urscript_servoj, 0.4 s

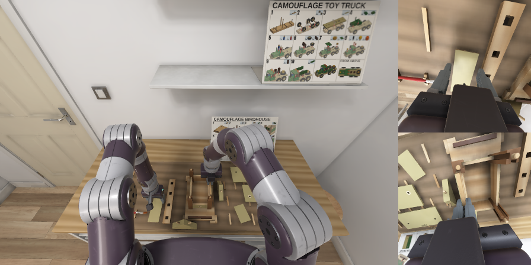R joints -22 24 37 88 0 30 -159, 420 -46 155, -1 0 -100, -1 100 0, 7. L joints 8 45 24 110 56 0 -66, 369 231 48, 0 0 -100, -3 -100 0, 60. Torso joints 784. Base. Camera 26 2 865, 73 1 -69, 2 -100 0
servoj([-0.3790, 0.4268, 0.6525, 1.5415, -0.0024, 0.5263, -2.7727]) # right
rq_move(236) # right
servoj([0.1327, 0.7876, 0.4270, 1.9227, 0.9795, -0.0050, -1.1441]) # left
rq_move(93) # left
set_torso([0.784])
set_base([0.000, 0.000, 0.0000])

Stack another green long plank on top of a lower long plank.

servoj([-0.3787, 0.4868, 0.6743, 1.5130, -0.0025, 0.4750, -2.7815]) # right
rq_move(195) # right
servoj([0.1319, 0.8557, 0.4702, 1.8132, 0.9743, -0.0050, -1.1301]) # left
rq_move(201) # left
set_base([0.000, 0.000, 0.0002])
